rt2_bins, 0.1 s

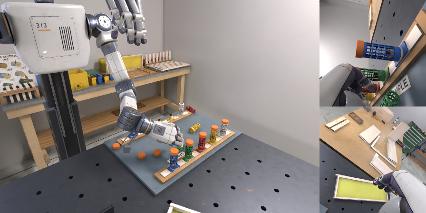R 633 30 1337, 0 0 -100, 100 0 0, 96, tips 15 -12 123, 21 106 124, 4 106 125, -13 107 122, -28 104 102. L 615 239 917, 0 69 -72, -94 -24 -23, 26, tips 15 -19 124, 15 -75 126, 7 -44 74, -10 -40 66, -21 -39 59. Base. Camera 1039 -214 1378, -69 59 -43, 65 76 1

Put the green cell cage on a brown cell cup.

0 128 128 128 128 128 128 0 128 128 128 128 128 128 128 128 128 128 128 128 128 128 128 128 128 121 128 128 127 207 128 126 128 128 131 128 128 128 128 128 128 128 128 128 128 128 128 128
